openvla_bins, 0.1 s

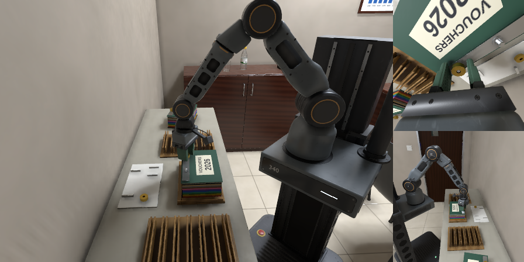R -39 85 844, 1 88 47, -47 42 -78, 35. Base. Camera 569, -1 -89 -46

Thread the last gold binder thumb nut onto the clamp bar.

128 124 126 128 113 120 95 128 128 128
